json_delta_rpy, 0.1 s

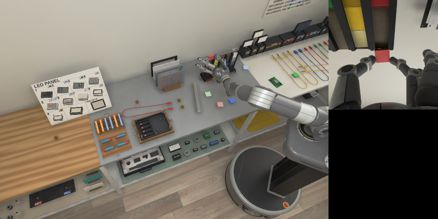R 722 -326 224, 71 -70 7, 70 71 7, 36, tips 0 -32 176, 30 110 168, 0 27 178, -30 110 168. Base. Camera 571 852 1334, 22 -50 -84, -92 -40 0

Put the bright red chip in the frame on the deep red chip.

{"arm": {"position": {"x": 0.9, "y": -1.0, "z": -0.5}, "rotation": {"roll": 0.2, "pitch": -0.1, "yaw": 0.0}, "grip": 0.14}}
